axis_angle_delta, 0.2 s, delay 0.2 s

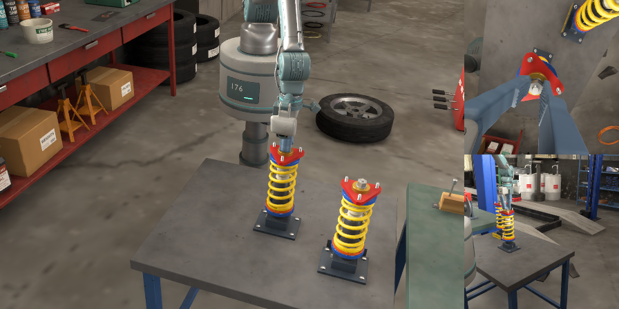R 562 351 312, 0 0 -100, 98 21 0, 21. Base. Camera 1631 729 972, -76 -39 -53, -48 88 3

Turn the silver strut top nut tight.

position: 0.0 -0.5 -0.3; rotation: -0.02 0.00 -1.00 19.2; gripper: 0.0
base: 0.0 0.0 0.0
